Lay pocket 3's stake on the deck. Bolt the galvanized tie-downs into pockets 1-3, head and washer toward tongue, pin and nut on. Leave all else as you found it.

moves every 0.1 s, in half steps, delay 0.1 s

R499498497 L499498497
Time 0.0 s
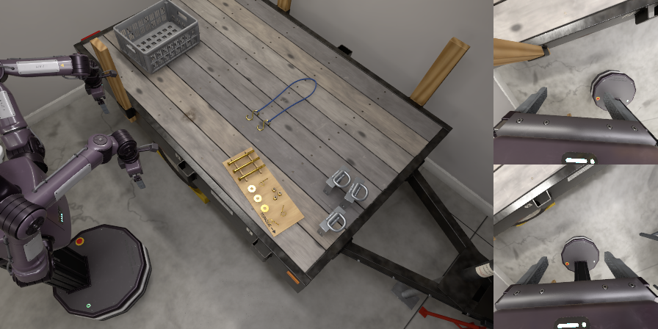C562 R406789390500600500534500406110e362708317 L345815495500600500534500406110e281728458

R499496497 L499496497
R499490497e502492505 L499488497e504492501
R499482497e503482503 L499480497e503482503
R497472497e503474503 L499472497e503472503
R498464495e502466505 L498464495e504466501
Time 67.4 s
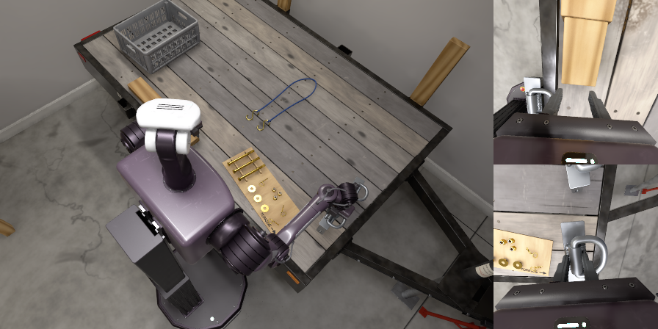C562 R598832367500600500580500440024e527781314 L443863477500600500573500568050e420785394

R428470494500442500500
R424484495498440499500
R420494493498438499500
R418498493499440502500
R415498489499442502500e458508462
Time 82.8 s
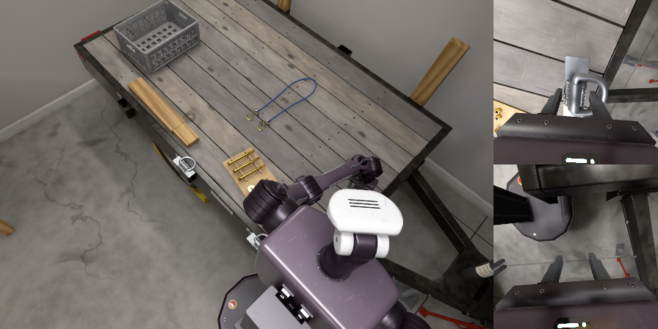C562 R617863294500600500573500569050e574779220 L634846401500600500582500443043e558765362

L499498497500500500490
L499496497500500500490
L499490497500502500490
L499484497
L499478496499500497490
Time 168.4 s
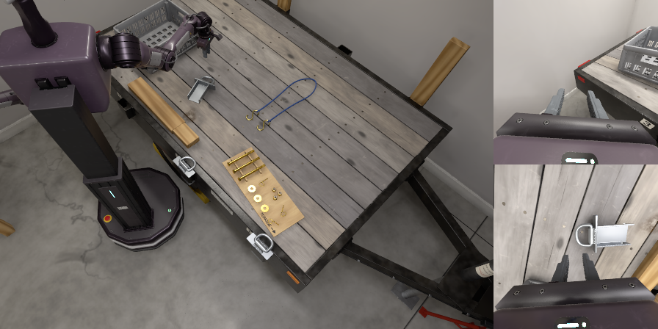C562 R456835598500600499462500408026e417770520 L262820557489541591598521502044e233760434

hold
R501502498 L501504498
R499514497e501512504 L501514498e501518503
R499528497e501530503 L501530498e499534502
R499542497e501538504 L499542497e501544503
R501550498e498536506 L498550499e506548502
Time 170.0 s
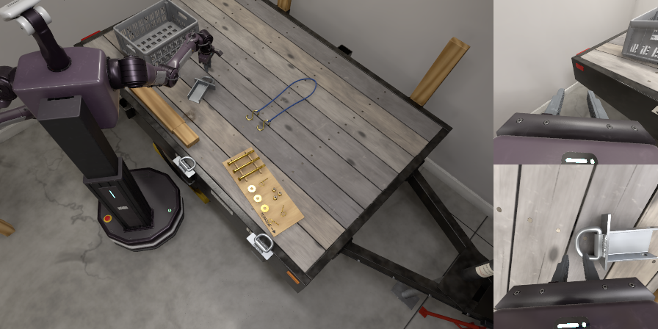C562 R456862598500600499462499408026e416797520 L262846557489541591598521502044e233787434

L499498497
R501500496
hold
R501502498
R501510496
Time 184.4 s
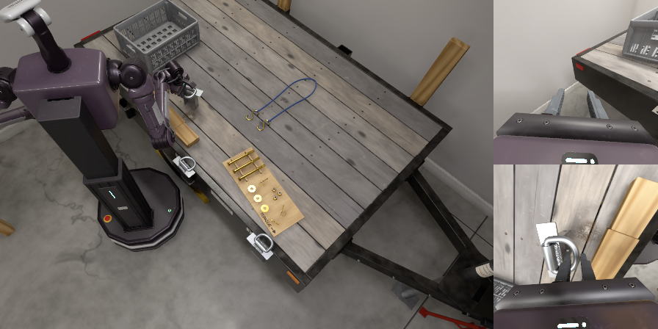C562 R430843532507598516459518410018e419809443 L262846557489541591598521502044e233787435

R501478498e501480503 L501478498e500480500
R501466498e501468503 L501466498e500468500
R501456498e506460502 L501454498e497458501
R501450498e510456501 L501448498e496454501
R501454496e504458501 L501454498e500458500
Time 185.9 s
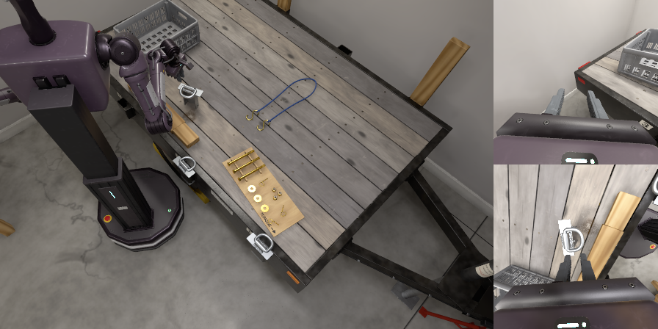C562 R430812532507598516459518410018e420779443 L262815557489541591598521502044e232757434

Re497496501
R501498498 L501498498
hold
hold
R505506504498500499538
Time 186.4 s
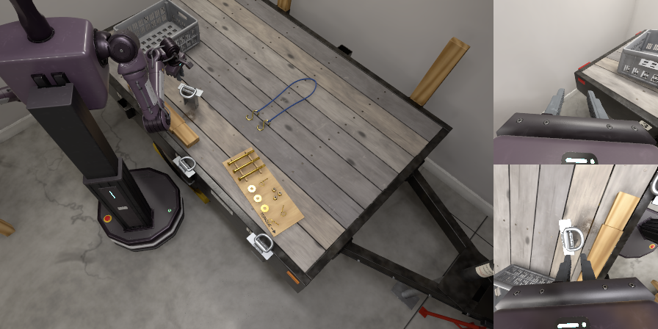C562 R430811532507598516459518410018e419777443 L262815557489541591598521502044e233755435

R509516511494502500500
R514532526489504500500
R520546539487504502500
R523552544485502505500
R520550539486498510500
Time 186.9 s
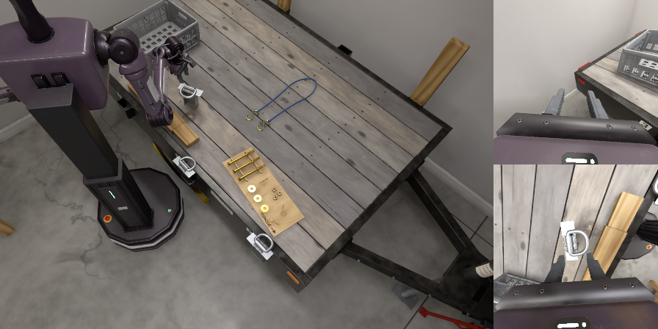C562 R434821541506600505457507410055e419781456 L262815557489541591598521502044e233755435

R512536527490498511500
R507520515495498507500
R505508504
R503500499500500500500
R501498498
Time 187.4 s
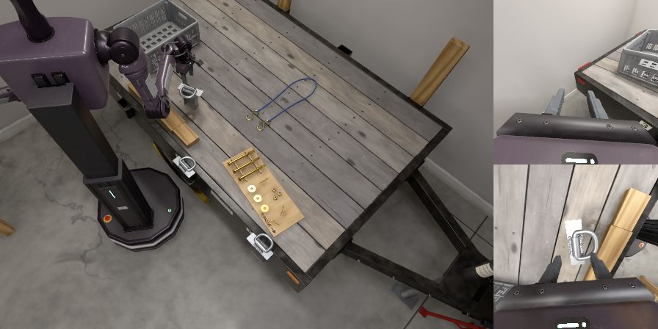C562 R436827545500600500458500409056e415783464 L262814557489541591598521502044e233755435

hold
hold
hold
R501508498
R501518496
R501532498500498500500
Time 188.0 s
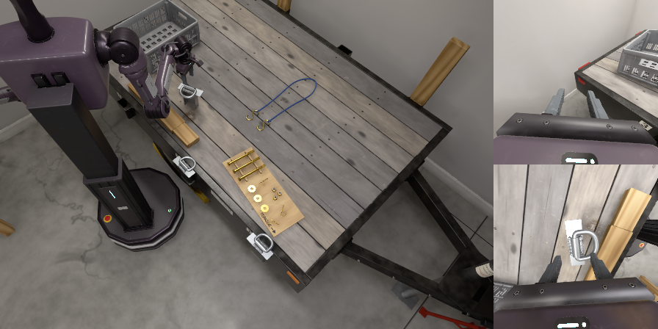C562 R436829545500600500458500409056e415783465 L262814557489541591598521502044e233755435

R501544498
R501548498502498501500
R499546497
R499540497
R501532498
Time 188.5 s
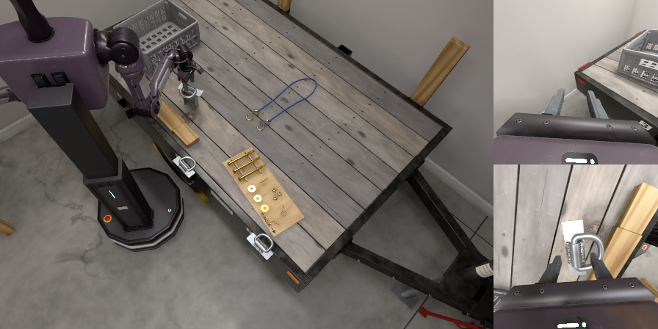C562 R436841545499600500460500409056e404785467 L262814557489541591598521502044e233755435

R503526499
R503518499
R501510498
hold
hold
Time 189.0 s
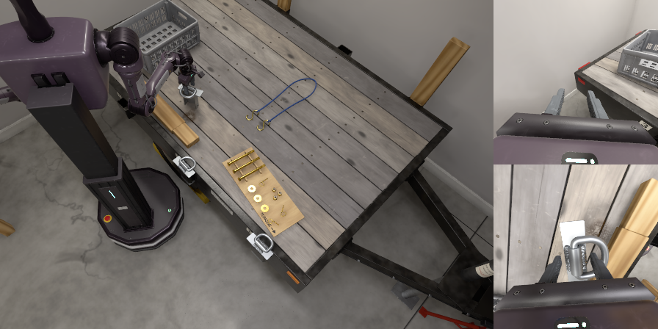C562 R436846545500600500460500409056e398785470 L262814557489541591598521502044e233755435

hold
R503498499500500500460
R503498499500500500460
R501500498500500500460
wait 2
R501498498500500500460
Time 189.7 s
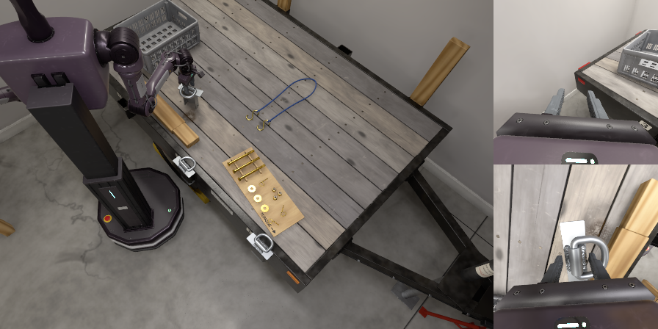C562 R436846545500600500460500409043e398785470 L262814557489541591598521502044e233755435

R501500498500500500490
R503508497500500500490
R503508499499500502490
R503508499500500500490
R501508496500500500474
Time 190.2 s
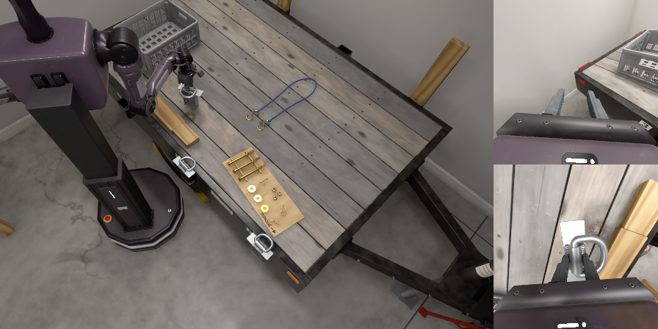C562 R436845545500600500460500409026e399785470 L261815556489541591598521502044e233755435

hold
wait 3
R501502496
R501494498
R501478498
R501464498
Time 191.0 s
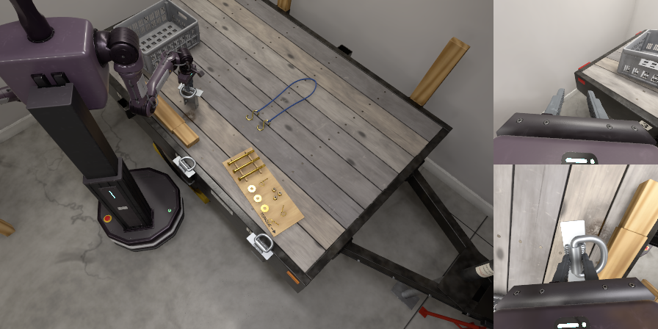C562 R436845545500600500459500409024e400785469 L262815557489541591598521502044e233755435

R503460499
R501462498
hold
R500486500
hold
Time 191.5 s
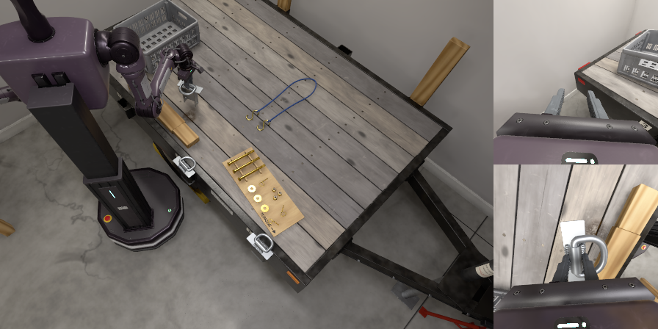C562 R436839545500600500460500409024e405785466 L262814557489541591598521502044e233755434

hold
hold
Re492500499
Re483500494
Re480500491
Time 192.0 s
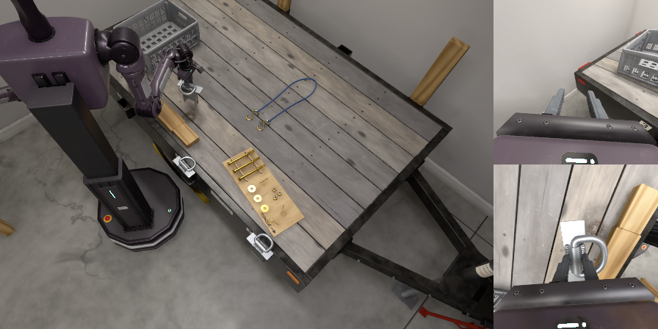C562 R436839545500600500460500409024e405785466 L262814557489541591598521502044e233755434

Re474500489
Re467500484
hold
Re470498489
R499490496
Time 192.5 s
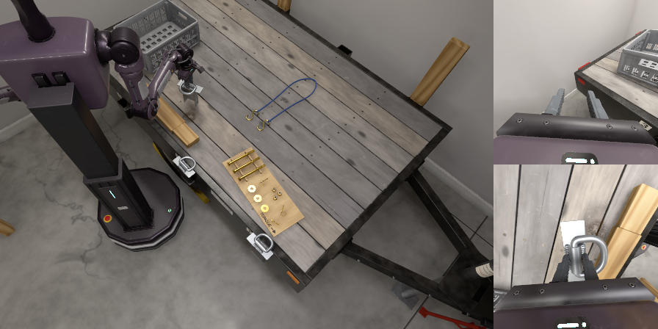C562 R436839546500600500460499409024e401785464 L262814557489541591598521502044e233755434

Re489500502
hold
R498492499500498500500e492500506
R492490504500494500500e493500508
R485488507500486500500
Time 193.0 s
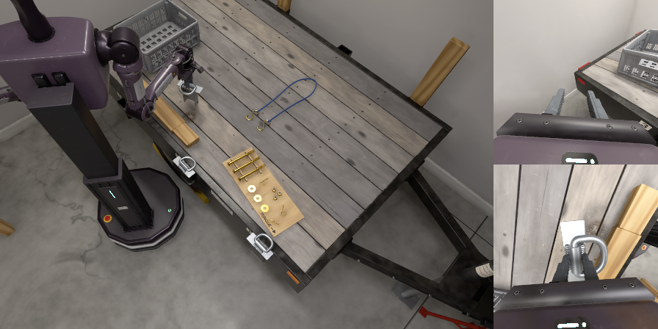C562 R436839546500600500460500408024e397784464 L262814557489541591598521502044e233755434

R473484518501474503500
R461482527501462504500
R447482537501452503500
R441480543501446503500
R437474546501442503500
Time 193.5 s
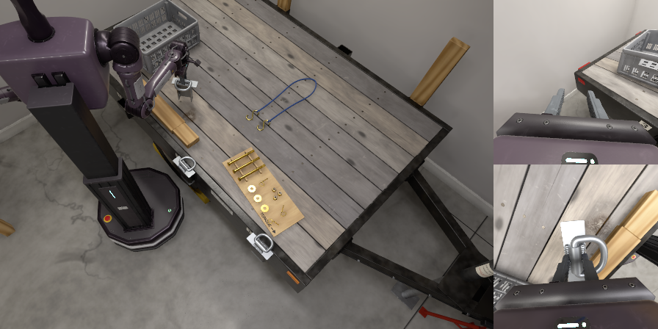C562 R427837552498600499488499401024e396785468 L262814557489541591598521502044e233755434

R436472545501440503500
R434470545501440503500
R433466547501440503500
R434466545501442503500
R435466541501442503500
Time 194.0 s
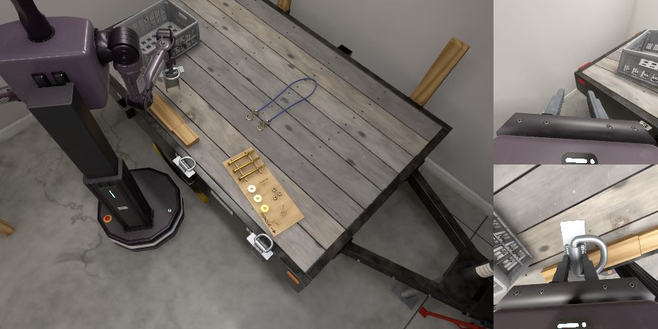C562 R407831567496600498550500413024e394784481 L262814557489541591598521502044e233755434

R436466537501440503500
R435466535503440503500
R435470528504442501500
R437472523504442501500
R440476513502442501500
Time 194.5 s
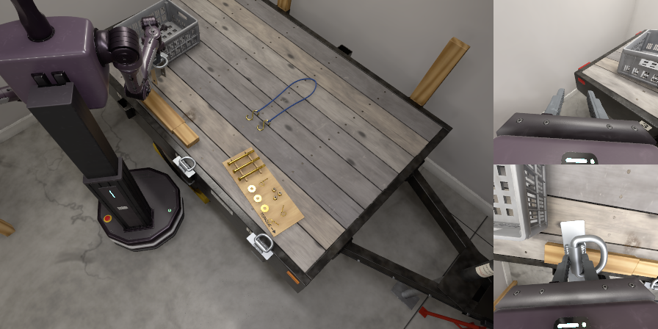C562 R390825576496600497587502450024e391782489 L262814557489541591598521502044e233755434

R441480505502442501500
R441486494504440501500
R446490490504446501500
R470492489502468501500
R493490495500490500500
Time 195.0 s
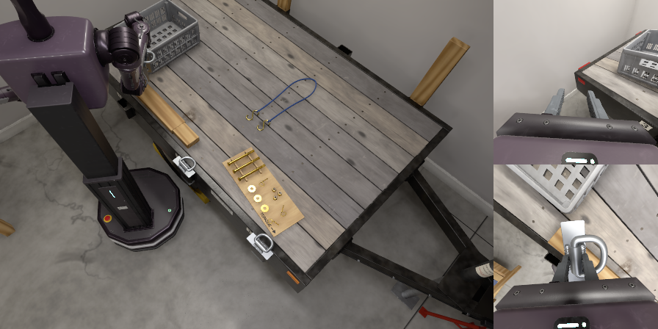C562 R374823577497600497600503504024e386780493 L262815557489541591598521502044e233755434

hold
hold
R503492497
hold
hold
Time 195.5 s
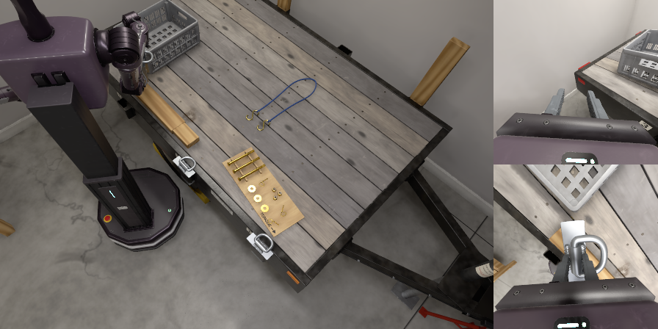C562 R373823577497600497600503509024e386780493 L262815557489541591598521502044e233755434

hold
R501490496
hold
hold
R501490496
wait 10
R495494490500498500500
R484500480500496500500
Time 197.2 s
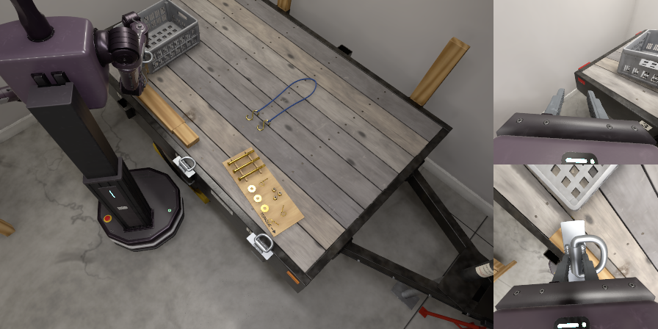C562 R373823577497600497600503509024e386780492 L262815557489541591598521502044e233755434

R468506465500492500500
R455510453500488500500
R501490496500500500500
hold
hold
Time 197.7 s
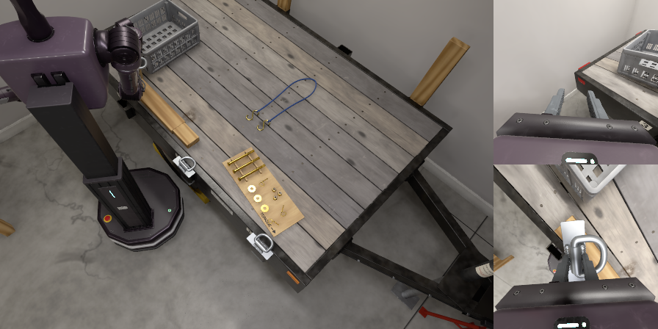C562 R367826571498600496599503513024e385781488 L261814556489541591598521503044e233755434

hold
hold
R499490496502500501500
R498498495506500502500
R497506497510500501500
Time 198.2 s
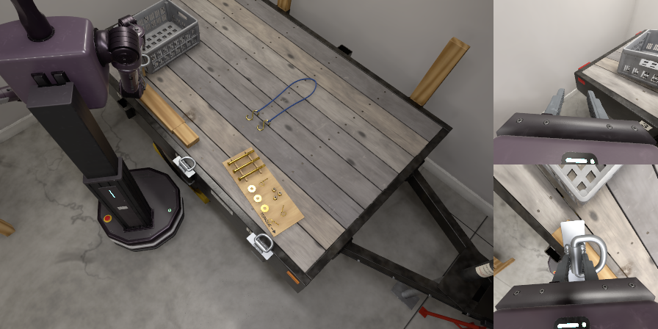C562 R369825573497600497599503512024e386781489 L262815557489541591598521502044e233755434

R494512494515498501500
R488514487516496501500
R478508473508492501500
R466500463502486501500
R453498452498480499500
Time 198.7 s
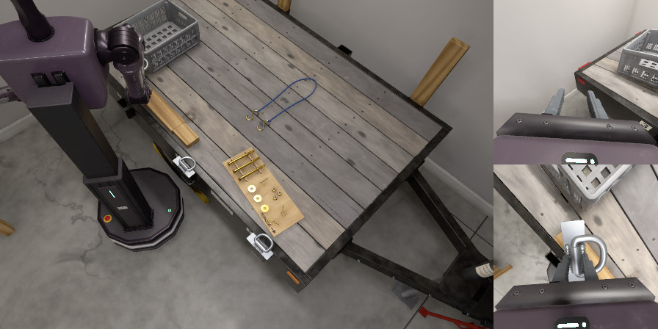C562 R365830570496600508599502516024e393784482 L262814557489541591598521502044e233755434

R446498443499474497500
R443498440499472497500
R444500440499472497500
R451506445497470497500
R460510452497466497500
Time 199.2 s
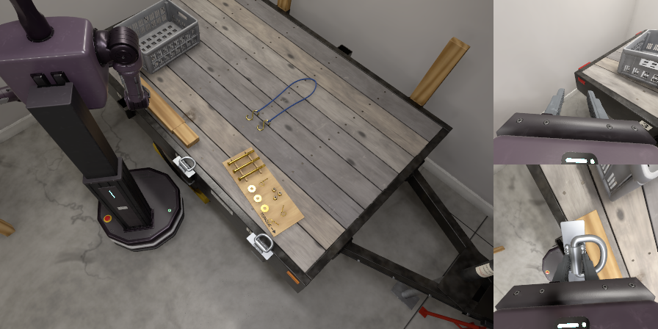C562 R348832554497600505591501542024e393784475 L261815557489541591598521502044e233755434

R470516464495464496500
R481518474495466496500
R486516485495474496500
R490514492494482494500
R491514501490492492500
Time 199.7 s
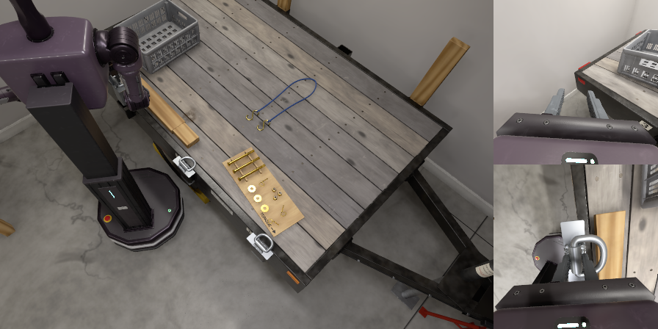C562 R341839546501600499575500566024e392784478 L262815557489541591598521502044e233755434

R489516507489498490500
R491516507492500493500
R496512505
R498504506
R495504502502500501500
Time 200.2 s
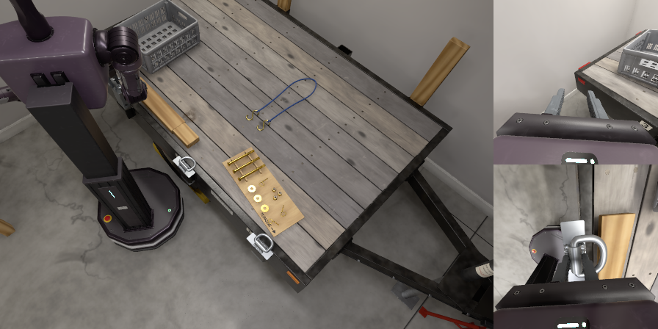C562 R339844548507600493573500568024e389783485 L261815557489541591598521502044e233755434

R500500500505500504500
R510502491508500507500
R514504484509500510500
R513504486508500507500
R510498491505500504500
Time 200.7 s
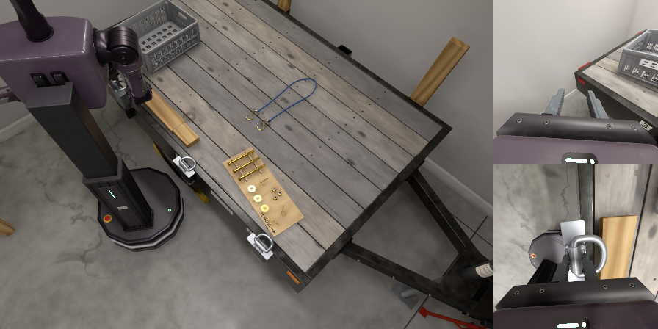C562 R340848547502600498573500568024e395784483 L261815557489541591598521502044e233755434

hold
hold
hold
hold
hold
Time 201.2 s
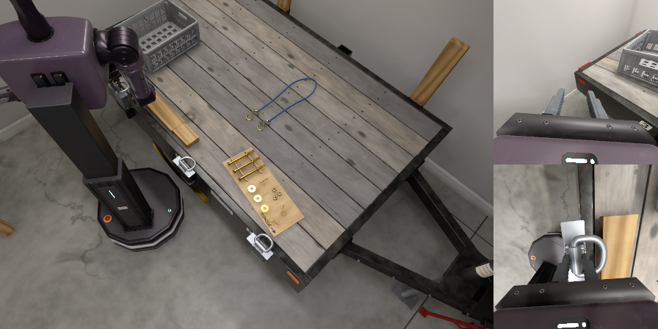C562 R340849546500600500573500568024e398784482 L261815557489541591598521502044e233755434

hold
R504492499
hold
hold
hold
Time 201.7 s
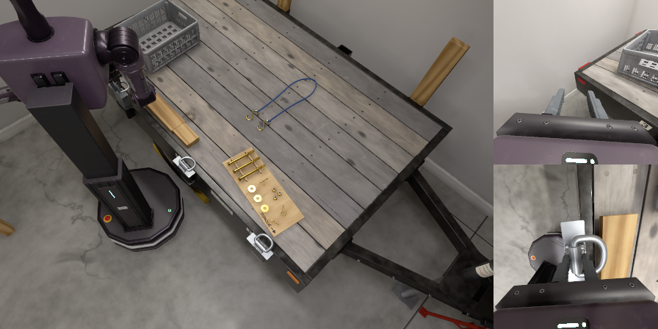C562 R341849546500600500573500568024e398784482 L262815557489541591598521502044e233755434

R501500498
R501512498
R501530496
R501546496
R503558499e513492541
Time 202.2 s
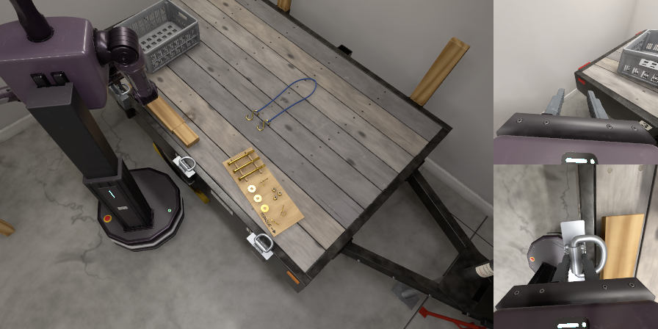C562 R340856546500600500573500568024e400784484 L262815557489541591598521502044e233755434

R503560499e505490540
R503554499e496492528
R501546498e490494522
R497532497e486496516
R496518494
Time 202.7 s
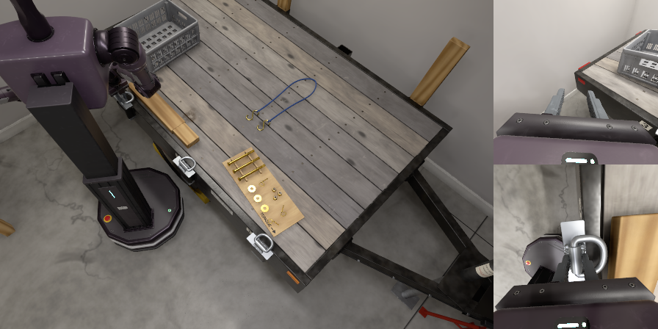C562 R341873547500600500573500568024e402782493 L262815557489541591598521502044e233755434

R497508497
R501504498
R501498496
hold
hold
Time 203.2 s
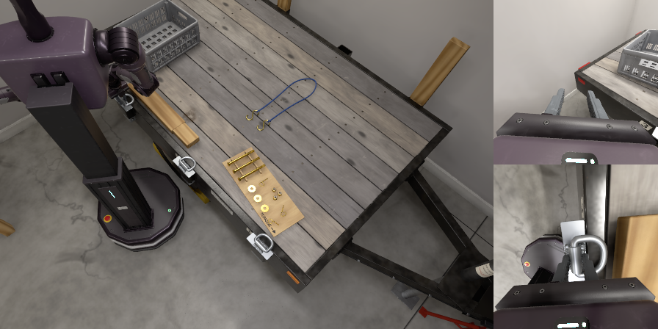C562 R340876546500600501573499568024e400781495 L262814557489541591598521502044e233755434

R501504498499500502526
hold
hold
hold
hold
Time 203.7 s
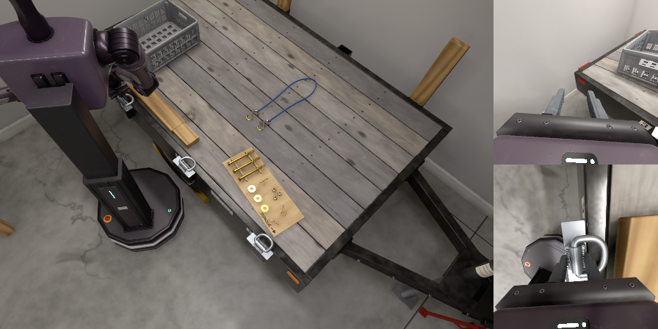C562 R339877546500600500573500568040e400781495 L262815556489541591598521502044e233755434

hold
R506492496 L503500497
R503480497 L503506497
R501464496 L503516499
R501446496 L503526499
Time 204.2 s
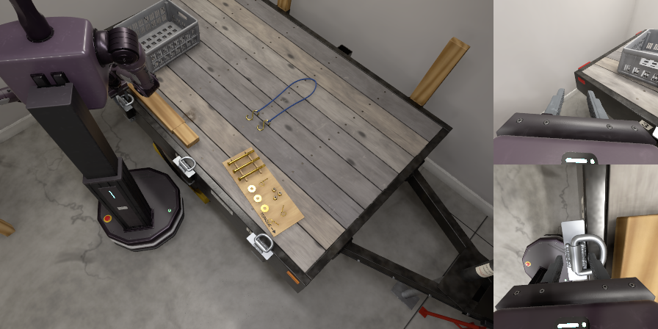C562 R340874546499600500573500568050e400781494 L262816557489541591598521502044e233755434

R506444502501504503500 L503528499
R514456507502512507500 L503520499
R526472516504524512500 L503510497
R536486523507534517500 L503504497
R544490532509544524500
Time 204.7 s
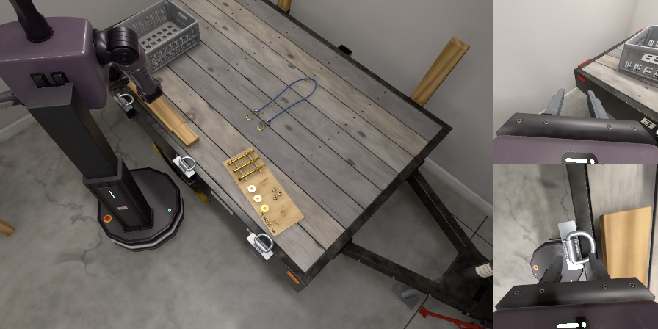C562 R343863549493600504581504558050e405783487 L262822557489541591598521502044e236759435

R552490539511552529500
R557488543510558531500
R560484546508558532500
R561482549505558534500
R561478551501558534500
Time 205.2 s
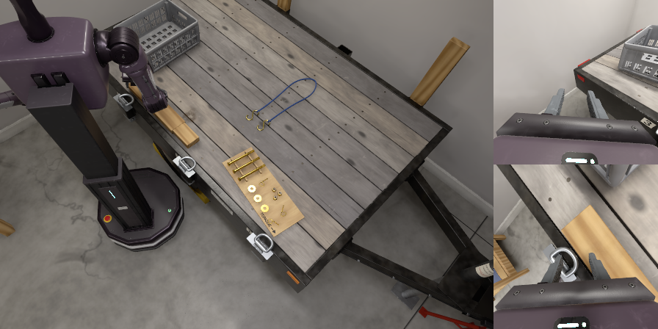C562 R358859561471593521596527511050e412784474 L262822557489541591598521502044e236759435

R560476553498558535500
R561474555496556535500e478502503
R563474556494556534500
R562470558493556533500
R561470557492556535500
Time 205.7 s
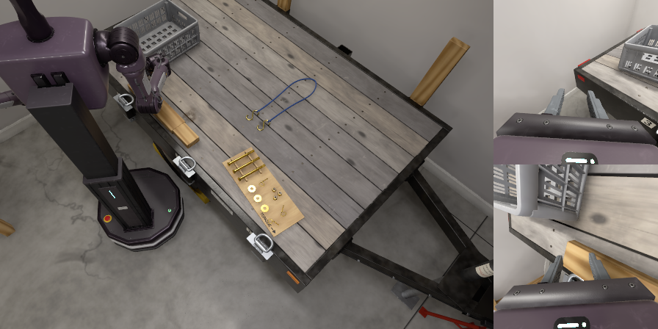C562 R375853577458582538573556460050e405785472 L262822557489541591598521502044e236759435

R562468558490556535500
R562470558488556534500
R561470557488554534500
R561470557488554534500
R559470555488556534500
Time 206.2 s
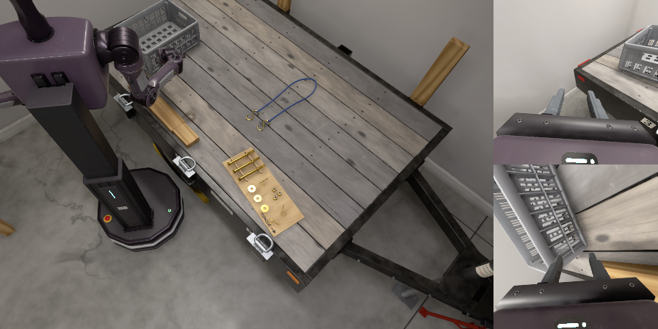C562 R392844593457573553520566427050e399784482 L262822557489541591598521502044e236759435

R560472553486556533500
R560472553486556533500
R556472551488556534500
R555476549487558531500
R556478547487558531500
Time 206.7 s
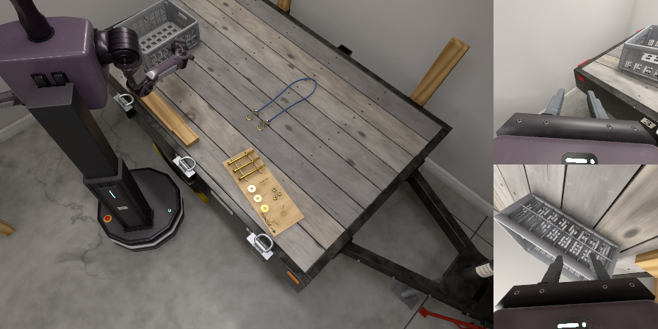C562 R408837609466567566458552425050e394781494 L262822557489541591598521502044e236759435

R553480544489558532500
R552484539489558530500
R551486537489558530500
R548488534489558530500
R545490530492558529500
